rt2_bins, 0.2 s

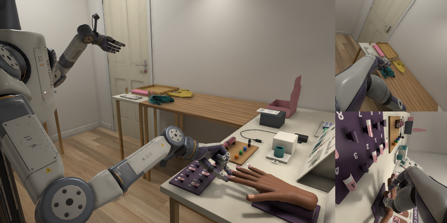R 659 -257 64, 54 -58 -61, 74 67 2, 11, tips 15 29 125, 15 65 126, 7 44 74, -10 41 66, -22 39 59. L 419 543 464, 94 10 -34, 12 -99 6, 96, tips 15 12 123, 21 -106 124, 4 -106 125, -13 -107 122, -28 -104 102. Base. Camera 318 -798 467, 25 92 -29, 96 -27 -2

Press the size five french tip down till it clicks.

0 128 128 129 128 128 128 226 128 128 128 128 128 128 128 128 128 128 128 128 128 128 128 128 128 128 128 128 128 0 128 128 128 128 128 128 128 128 128 128 128 128 128 128 128 128 128 128
